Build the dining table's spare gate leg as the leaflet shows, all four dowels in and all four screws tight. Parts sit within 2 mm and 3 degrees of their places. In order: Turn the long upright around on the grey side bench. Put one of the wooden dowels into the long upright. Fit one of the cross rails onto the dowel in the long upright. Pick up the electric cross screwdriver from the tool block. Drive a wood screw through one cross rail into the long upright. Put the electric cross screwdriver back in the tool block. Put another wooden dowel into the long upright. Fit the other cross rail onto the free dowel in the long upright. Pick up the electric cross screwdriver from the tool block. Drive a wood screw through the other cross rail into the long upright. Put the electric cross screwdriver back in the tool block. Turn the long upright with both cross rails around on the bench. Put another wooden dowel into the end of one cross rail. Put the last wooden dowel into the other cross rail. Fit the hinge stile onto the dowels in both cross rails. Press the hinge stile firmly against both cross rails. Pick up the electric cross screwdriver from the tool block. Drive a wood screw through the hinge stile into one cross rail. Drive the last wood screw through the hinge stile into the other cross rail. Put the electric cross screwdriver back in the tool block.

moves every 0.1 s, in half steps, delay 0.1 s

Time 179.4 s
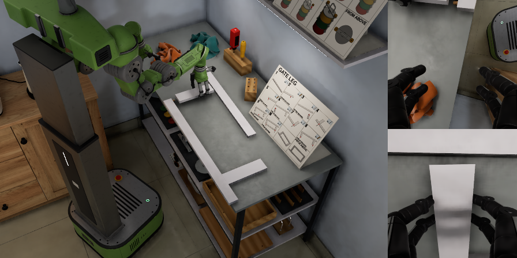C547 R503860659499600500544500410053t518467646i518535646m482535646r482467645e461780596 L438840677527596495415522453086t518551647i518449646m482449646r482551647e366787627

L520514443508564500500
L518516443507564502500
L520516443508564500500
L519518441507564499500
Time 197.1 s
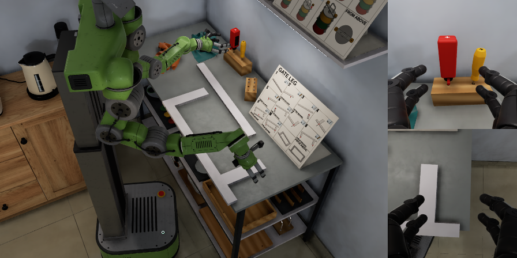C547 R554829501532593519550500414090t519447647i518553647m482553647r482447646e459785500 L536825720585524546547501412084t518550646i518450646m482450646r482550647e443794627

L504502502500498500500
hold
R497498497
hold
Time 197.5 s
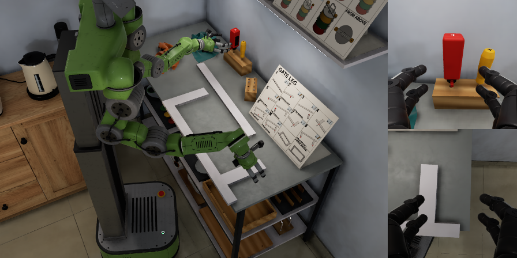C547 R554829501532593519550500414090t519447647i518553647m482553647r482447646e459785500 L538826723584524548549500413084t518550646i518450646m482450646r482550647e445794629

hold
hold
R500500497 L500498497
hold
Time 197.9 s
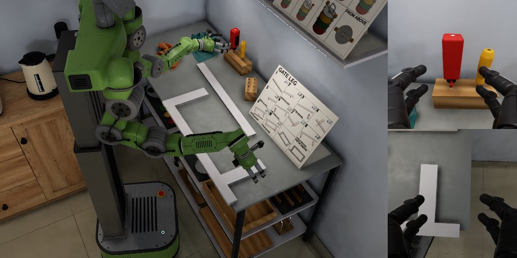C547 R554829501532593519550500414090t519447647i518553647m482553647r482447646e459785500 L538826722584524548549500413084t518550646i518450646m482450646r482550647e445794628

hold
hold
L507502504t500493500i500506500m500506500r500495500
L518506513
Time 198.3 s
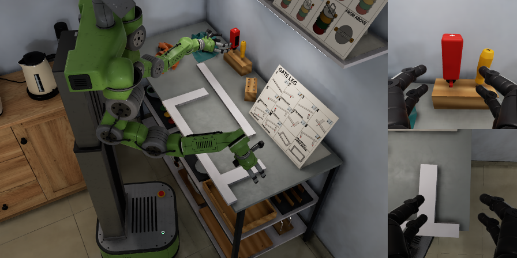C547 R554829500532593519550500414090t519447647i518553647m482553647r482447646e459785500 L538826722584524548549500413084t518550646i518450646m482450646r482550647e445794629

L529508519500498500500t500495500
L532510522i500504500m500505500r500495500
L533506524m500503500
L533504521t500499500
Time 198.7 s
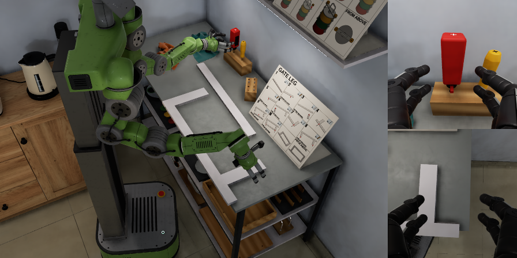C547 R554829500532593519550500414090t519447647i518553647m482553647r482447646e459785500 L545829727584524549550500413072t518544647i518456646m482456646r482544647e451794635

L531502518t500496500i500506500m500506500r500495500
L528502515t500485498i500521497m500521497r500480497
L524500514t500499500i500500501m500499500r500500499
L517500509r500505500
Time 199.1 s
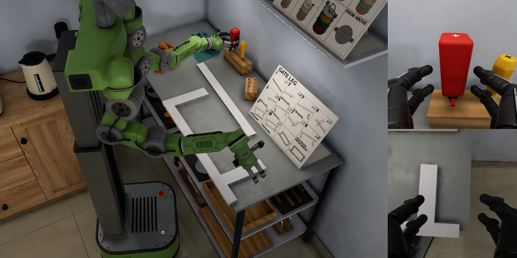C547 R554829500532593519550500414090t519447647i518553647m482553647r482447646e459785500 L551829731584524549550500413059t518539646i518464646m482464646r482537646e455793640

L508498503i500489501m500489501
hold
L497498497
hold
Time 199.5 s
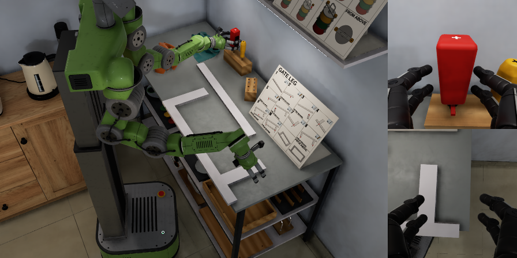C547 R554829500532593519550500414090t519447647i518553647m482553647r482447646e459785500 L553830732584524549550500413067t518542647i518458647m482458646r482542646e457792642

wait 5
Lt500494500i500506500m500506500r500494500
L497498500t500489500i500511500m500511500r500489500
Lt500488500i500512500m500512500r500488500
Lt500488500i500512500m500512500r500488500
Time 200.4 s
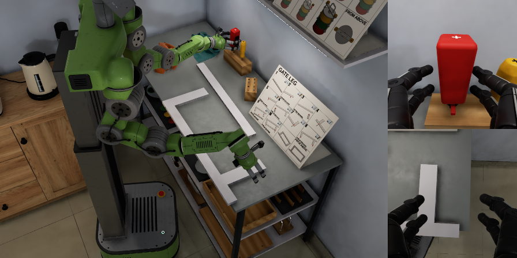C547 R554829500532593519550500414090t519447647i518553647m482553647r482447646e459785500 L553830732584524549550500414053t518534647i518465647m482465646r482535646e457792642

Lt500494499i500509499m500508499r500491499
L497496497t500477492i500532488m500532488r500468488
Lt500461480i500552468m500551468r500448468
Lt500453469i500561450m500560451r500439450
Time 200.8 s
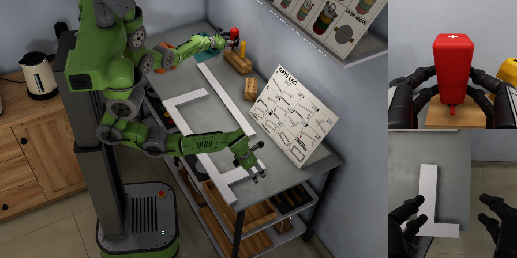C547 R554829500532593519550500414090t519447647i518553647m482553647r482447646e459785500 L553830732584524549550500413037t518526646i518473646m482474646r482527646e457792642

Li500560452m500559453r500441452
Lt500456472i500559454m500558455r500442455
Lt500458473i500559455m500558456r500444457
Lt500457473i500559453m500558454r500443456
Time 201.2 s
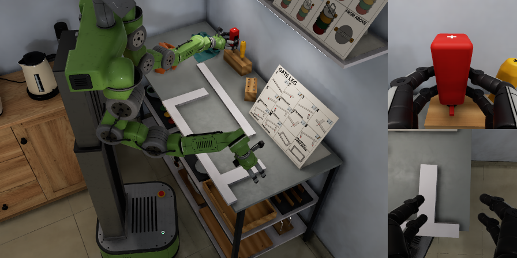C547 R554829500532593519550500414090t519447647i518553647m482553647r482447646e459785500 L553830732584524549550500413034t519524645i518474645m482474645r482525645e457792642

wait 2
L496490498
L496478498
L496462498
L497446497
L497442497
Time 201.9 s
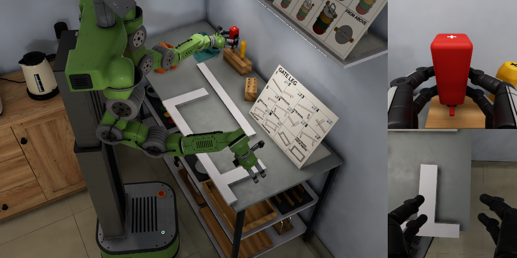C547 R554829501532593519550500414090t519447647i518553647m482553647r482447646e459785500 L553826732584524549550500414034t519524645i518473645m482474645r482525645e456789641

L500440497
L496442496
L490438493
L479436487
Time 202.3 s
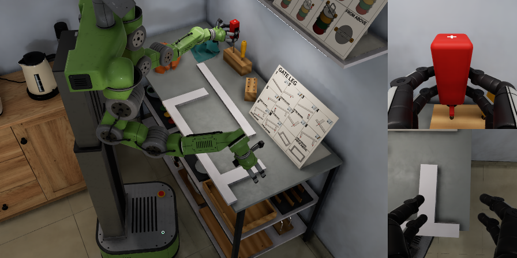C547 R554829500532593519550500414090t519447647i518553647m482553647r482447646e459785500 L552814732584524549550500414034t519524645i518473645m482474645r482525645e455784639

L465432480
L458438476
L458446476
L469462482
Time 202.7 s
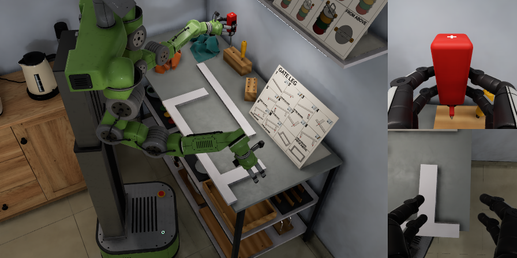C547 R554829500532593519550500414090t519447647i518553647m482553647r482447646e459785500 L546802728584525549550500414034t519524645i518474645m482474645r482525645e449780633

Re503502500 L486480491e493482493
hold
hold
hold
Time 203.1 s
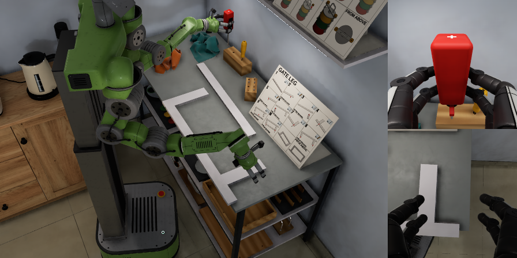C547 R554829500532593519550500414090t519447647i518553647m482553647r482447646e459785500 L543798727584524549550500414034t519524645i518474645m482474645r482525645e448777632

hold
hold
L493494496
L496494496
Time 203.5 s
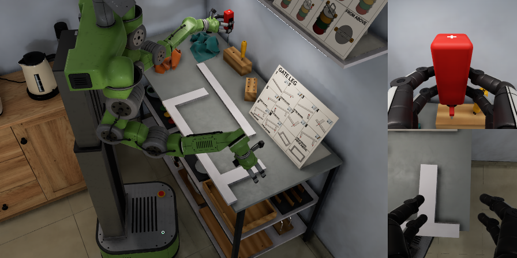C547 R554829500532593519550500414090t519447647i518553647m482553647r482447646e459785500 L543799727584524549550500413034t519524645i518474645m482474645r482525645e448778632

hold
hold
hold
L506494478
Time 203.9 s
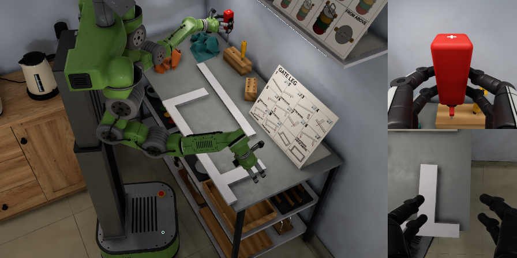C547 R554829500532593519550500414090t519447647i518553647m482553647r482447646e459785500 L543798727584524549550500413034t519524645i518474645m482474645r482525645e448778632

L517494454
Re503498500 L529496429500502500500e496520463
L537496414500506500500e494524462
L541498407500514500500
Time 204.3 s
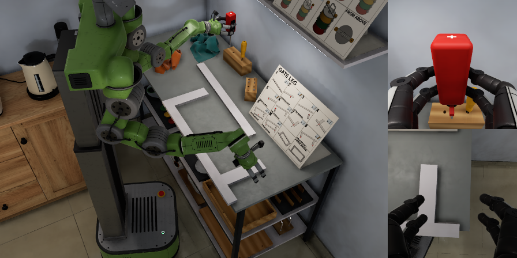C547 R554829501532593519550500414090t519447647i518553647m482553647r482447646e459785500 L547798719584525548550500413034t519524645i518474645m482474645r482525645e447779627

Re501496499 L546494405500522497500e499518476
L549500405499530499500
L549498405500534500500
L548496408501536499500
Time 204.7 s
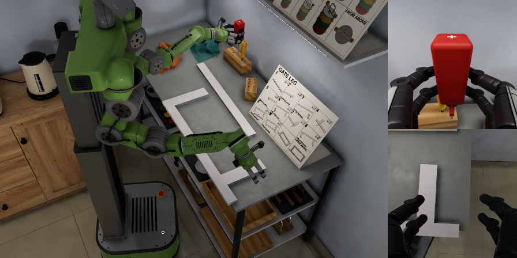C547 R554829500532593519550500414090t519447647i518553647m482553647r482447646e459785500 L558799696591525533535500406034t519524645i518474645m482474645r482525645e447783620

L549498405501538499500
L548500408499538499500
L547502412499536499500
L538508426500530500500
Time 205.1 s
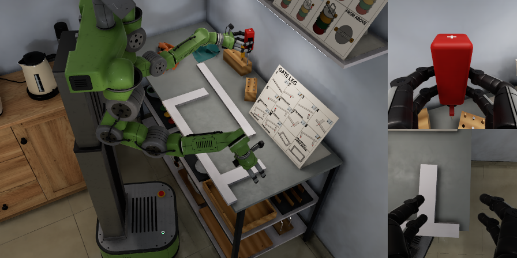C547 R554829500532593519550500414090t519447647i518553647m482553647r482447646e459785500 L568799679596524512513500401034t519524645i518474645m482474645r482525645e449785620

L527518444500522500500
L515528467500514500500
L505534482
L499530493
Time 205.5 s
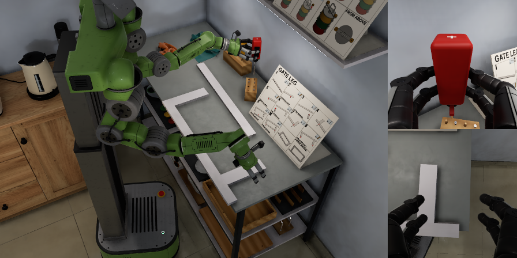C547 R554829500532593519550500414090t519447647i518553647m482553647r482447646e459785500 L575804666597525496496500400034t519524645i518474645m482474645r482525645e453787621

L497524497499502499500
L499512499
L499504499
hold
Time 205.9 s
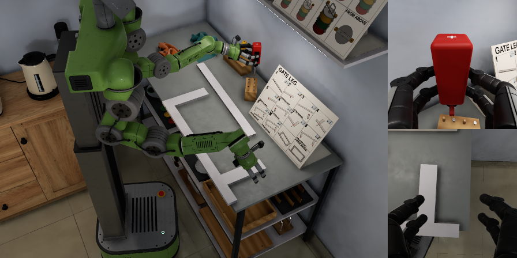C547 R554829500532593519550500414090t519447647i518553647m482553647r482447646e459785500 L575809666597524495495499400034t519524645i518474645m482474645r482525645e453788622

hold
hold
hold
L497496500
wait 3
L503500492e504492499
L506504486t500457474i500560452m500559453
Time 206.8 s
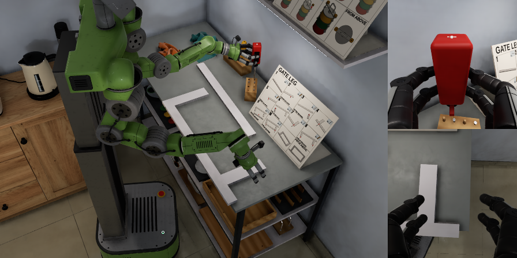C547 R554829500532593519550500414090t519447647i518553647m482553647r482447646e459785500 L575809666597524495495499400034t519524645i518473645m482474645r482525645e454788622

L503506489
L497508494
L497506497
L497506500
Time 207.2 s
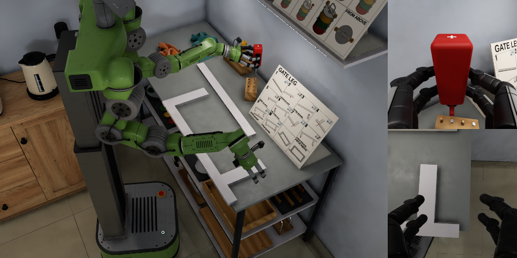C547 R555829500532593519550500414090t519447647i518553647m482553647r482447646e459784500 L576811664597524495495499400034t519524645i518474645m482474645r482525645e454788621

L497506500
L497506500
L497506497
L497506497
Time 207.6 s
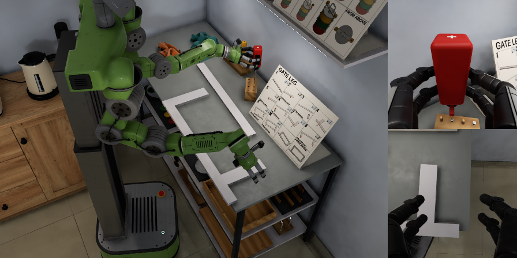C547 R554829500532593519550500414090t519447647i518553647m482553647r482447646e459784500 L577813664597524495495499400034t519524645i518474645m482474645r482525645e454789621

hold
hold
hold
hold
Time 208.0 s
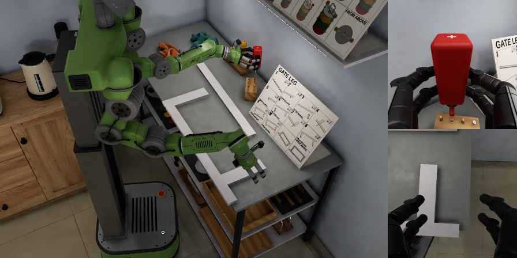C547 R554829500532593519550500414090t519447647i518553647m482553647r482447646e459784500 L576813664597524495495499400034t519524645i518474645m482474645r482525645e454789621

hold
hold
hold
hold
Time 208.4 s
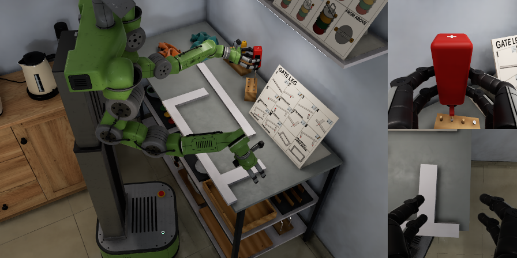C547 R554829500532593519550500414090t519447647i518553647m482553647r482447646e459784500 L576813664597524495495499400034t519524645i518474645m482474645r482525645e454789621

L497494500
L497486500
L500474500
L499464499501500499500
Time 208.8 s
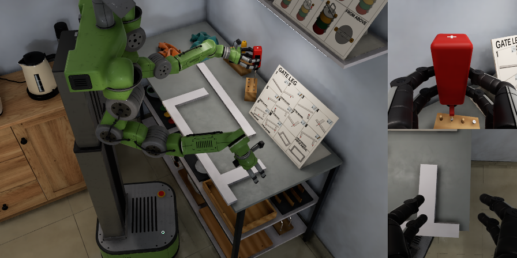C547 R555829500532593519550500414090t519447647i518553647m482553647r482447646e459784500 L576813664597524495495499400034t519524645i518474645m482474645r482525645e454788621

L497460497
L496460498
L499460499
L499462499
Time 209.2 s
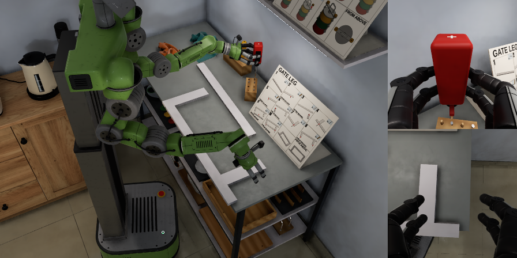C547 R554829500532593519550500414090t519447647i518553647m482553647r482447646e459784500 L576805664597524495495500400034t519524645i518474645m482474645r482525645e454786621

L500462500
L500460500
L504458499
L506458497
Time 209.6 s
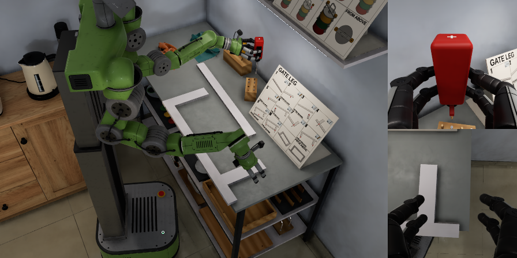C547 R555829500532593519550500414090t519447647i518553647m482553647r482447646e459784500 L577799664597524495495500400034t519524645i518474645m482474645r482525645e454784621

L507464496
L506472497
L503482497
hold
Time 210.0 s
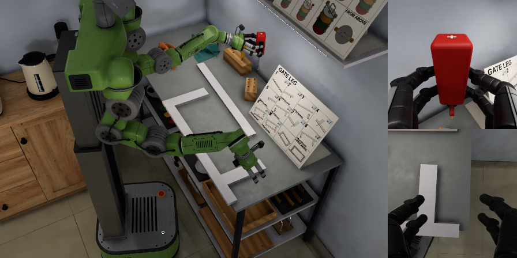C547 R554829500532593519550500414090t519447647i518553647m482553647r482447646e459784500 L579792664597524495495500400034t519524645i518474645m482474645r482525645e455781622

hold
hold
L496510498
L494524500
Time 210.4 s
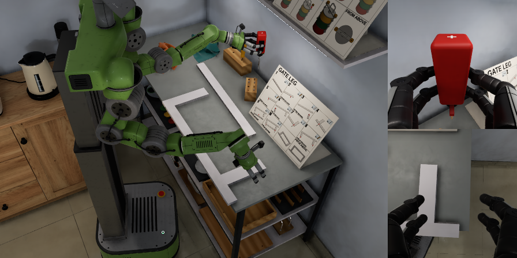C547 R554829500532593519550500414090t519447647i518553647m482553647r482447646e459784500 L579792664597524495495500400034t519524645i518474645m482474645r482525645e455781622

L492540500
L490548498
L490554498
L490552498
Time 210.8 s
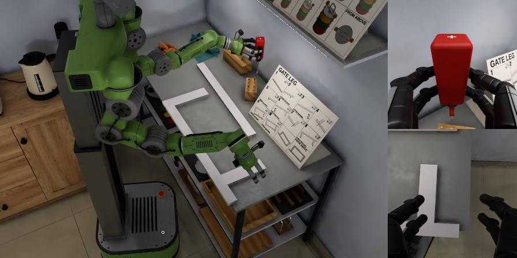C547 R554829500532593519550500414090t519447647i518553647m482553647r482447646e459784500 L578801664597524495495500400034t519524645i518474645m482474645r482525645e455784621

L490542498
L492532500
L494518500
L496508498
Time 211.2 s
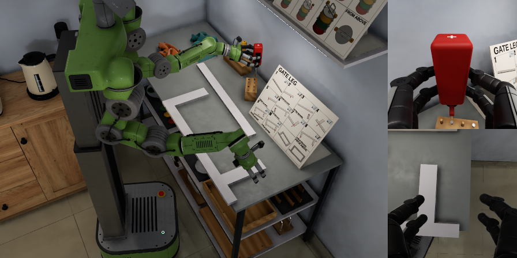C547 R554829500532593519550500414090t519447647i518553647m482553647r482447646e459784500 L576810664597524495495500400034t519524645i518474645m482474645r482525645e454788621

L497504497
L497504497
L497506500
L497506500
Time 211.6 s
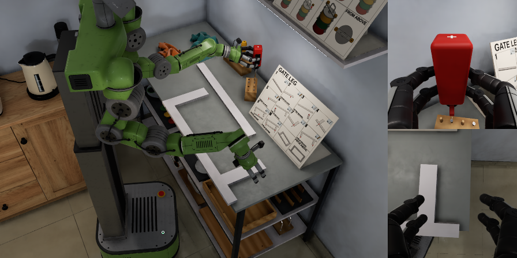C547 R554829500532593519550500414090t519447647i518553647m482553647r482447646e459784500 L576812664597524495495500400034t519524645i518474645m482474645r482525645e454789621

L497506500
L497504497
L497504497t499458475i501559451
L499502499
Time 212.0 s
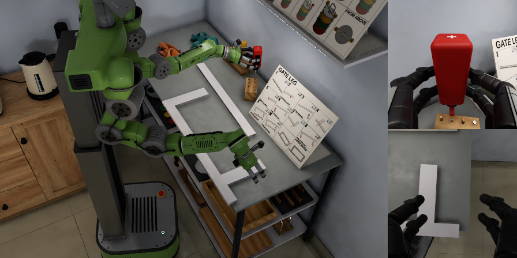C547 R554829500532593519550500414090t519447647i518553647m482553647r482447646e459784500 L576813664597524495495500400034t518524645i518474645m482474645r482525645e454790621

hold
L497502500
hold
Lt501457475m500559452
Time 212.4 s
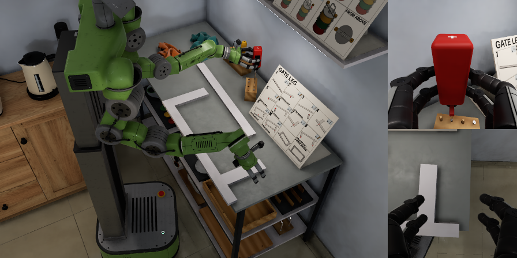C547 R554829500532593519550500414090t519447647i518553647m482553647r482447646e459784500 L576813664597524495495500400034t518524645i518474645m482474645r482525645e454790621

hold
hold
hold
L499504499t499457474i500560450m500559451r500442455
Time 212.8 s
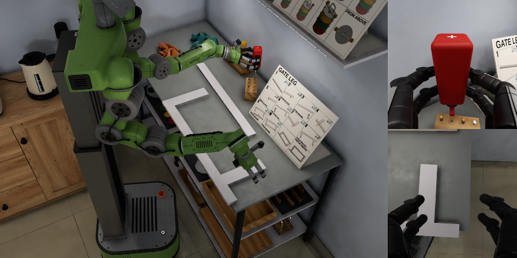C547 R554829500532593519550500414090t519447647i518553647m482553647r482447646e459784500 L576813664597524495495500400034t519524645i518474645m482475645r482525645e454790621

L499506499
hold
hold
hold
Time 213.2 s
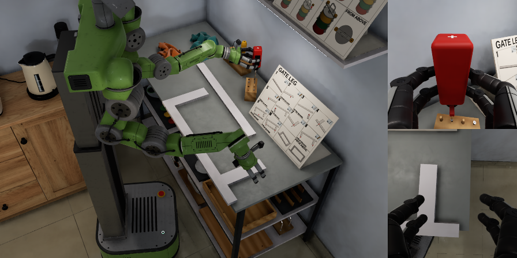C547 R554829500532593519550500414090t519447647i518553647m482553647r482447646e459784500 L576813664597524495495500400034t518524645i518474645m482475645r482525645e454790621

hold
hold
hold
hold
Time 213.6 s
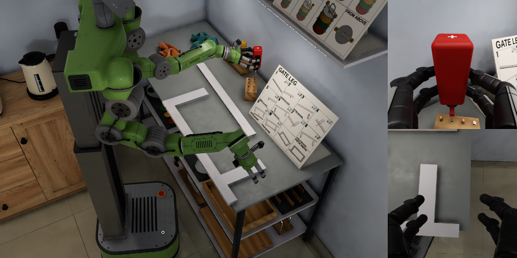C547 R554829500532593519550500414090t519447647i518553647m482553647r482447646e459784500 L576813664597524495495500400034t518524645i518474645m482475645r482525645e454790621

hold
hold
hold
hold
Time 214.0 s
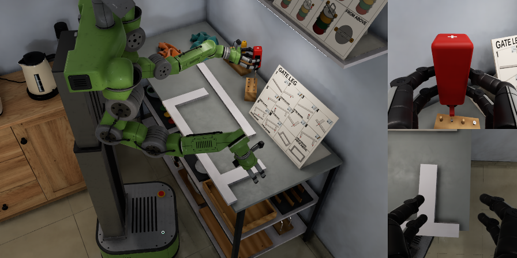C547 R554829500532593519550500414090t519447647i518553647m482553647r482447646e459784500 L576813664597524495495500400034t518524645i518474645m482475645r482525645e454790621

hold
hold
hold
hold
